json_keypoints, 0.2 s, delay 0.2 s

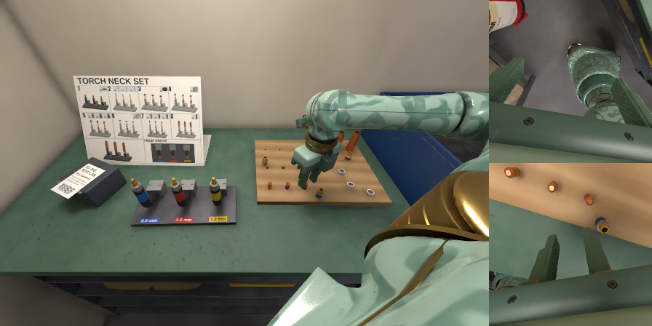R 319 -416 103, -1 0 -100, -16 -99 0, 31. L 383 290 299, 0 0 -100, 0 -100 0, 110. Base. Head -40 44. Camera 155 -53 514, 55 -46 -69, -64 -77 0
{"right": {"points": [320.1, -415.4, 222.8, 323.1, -390.8, 102.7, 315.2, -440.7, 102.9]}, "left": {"points": [382.8, 290.3, 418.6, 382.8, 225.1, 298.8, 382.6, 355.1, 298.5]}, "base": [0.0, 0.0, 0.000], "head": [-0.698, 0.766]}

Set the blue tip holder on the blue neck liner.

{"right": {"points": [295.0, -458.1, 197.3, 298.0, -434.2, 77.0, 289.4, -484.0, 77.5]}, "left": {"points": [383.0, 290.2, 418.5, 383.1, 225.1, 298.6, 382.9, 355.1, 298.5]}, "base": [0.0, 0.1, 0.000]}
